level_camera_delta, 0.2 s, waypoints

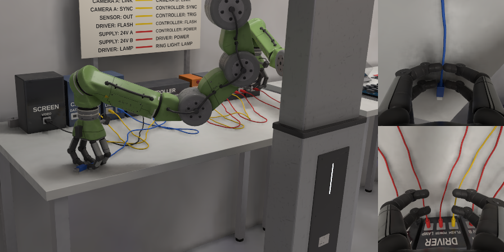R 277 477 2023, 0 100 0, -84 0 -55, 40, tips 19 -28 131, 18 28 131, -18 28 130, -18 -28 131. L -274 553 1325, 0 100 0, 86 0 -51, 0, tips 18 10 131, 18 -5 131, -18 -14 131, -18 14 131. Base. Camera 551, 1 30 95, 100 -2 0

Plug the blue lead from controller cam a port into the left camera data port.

R500500500500500500499t500500500i500500500m500500500r500500500 L501501500500500500501t500496498i500506496m500506497r500494497 B500500500
